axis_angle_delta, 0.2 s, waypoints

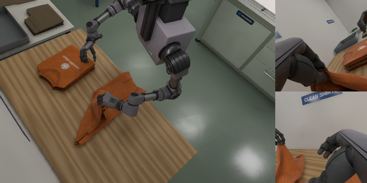R 329 -242 177, 3 83 -56, 87 25 43, 55, tips 15 12 124, 24 81 126, 5 82 125, -14 82 122, -36 83 110. L 382 82 192, 41 -50 -77, -49 59 -64, 0, tips 13 -40 125, 21 -51 126, 5 -54 127, -11 -47 122, -28 -48 110. Base. Camera 647 695 1362, -36 -42 -84, -88 44 16

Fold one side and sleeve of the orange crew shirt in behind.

right position: 0.1 0.0 0.0; gripper: 5.5; thumb: 0.0 0.0 0.0; index: 0.0 0.0 0.0; middle: 0.0 0.1 0.0; ring: 0.0 0.0 0.0; little: 0.0 0.0 0.0
left position: 0.1 0.0 0.0; thumb: 0.6 -3.3 -1.6; index: -0.2 1.9 -0.9; middle: 0.0 1.2 -0.6; ring: 0.0 0.0 0.0; little: 0.0 -0.1 0.0
base: 1.5 0.1 -1.3
